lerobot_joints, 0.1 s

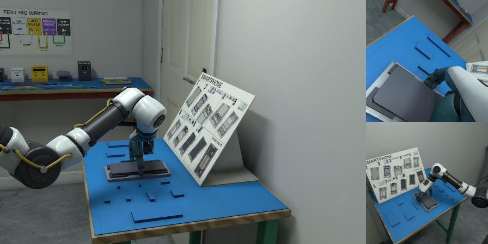R joints 39 7 81 39 -95 -52, 585 -188 26, 2 1 -100, 50 86 2, 81, tips 15 -1 124, 24 94 125, 6 94 125, -10 41 61, -22 40 56. Torso joints 321. Base. Camera -106 -987 480, 71 64 -28, 68 -74 4
{"j1.pos": 39.2, "j2.pos": 7.4, "j3.pos": 80.8, "j4.pos": 39.2, "j5.pos": -94.6, "j6.pos": -52.2, "grip.pos": 84, "thumb_x.pos": 15.0, "thumb_y.pos": -1.4, "thumb_z.pos": 124.1, "index_x.pos": 24.2, "index_y.pos": 94.3, "index_z.pos": 125.3, "middle_x.pos": 6.4, "middle_y.pos": 94.4, "middle_z.pos": 125.3, "ring_x.pos": -9.8, "ring_y.pos": 41.3, "ring_z.pos": 61.0, "little_x.pos": -21.8, "little_y.pos": 39.8, "little_z.pos": 55.6, "t1.pos": 320.6, "forward.pos": 0.0, "left.pos": 0.0, "turn_left.pos": 0.0}

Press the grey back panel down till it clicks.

{"j1.pos": 39.7, "j2.pos": 7.4, "j3.pos": 81.5, "j4.pos": 39.2, "j5.pos": -95.5, "j6.pos": -51.6, "grip.pos": 84, "thumb_x.pos": 15.0, "thumb_y.pos": -1.2, "thumb_z.pos": 124.1, "index_x.pos": 24.2, "index_y.pos": 94.5, "index_z.pos": 125.2, "middle_x.pos": 6.3, "middle_y.pos": 94.9, "middle_z.pos": 125.3, "ring_x.pos": -9.8, "ring_y.pos": 39.3, "ring_z.pos": 64.5, "little_x.pos": -21.8, "little_y.pos": 39.6, "little_z.pos": 57.6, "t1.pos": 320.6, "forward.pos": 0.0, "left.pos": 0.0, "turn_left.pos": 0.0}
